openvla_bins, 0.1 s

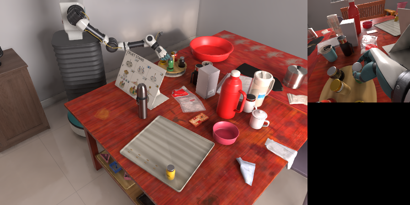R 135 -359 1940, 67 44 60, 26 62 -74, 19, tips 15 23 124, 16 70 125, 7 45 63, -10 43 56, -22 41 51. Base. Camera 1124, 0 -77 -64

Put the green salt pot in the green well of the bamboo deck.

128 128 128 128 128 128 10 128 128 128 128 128 128 128 128 128 128 128 128 128 128 128 128 128 128
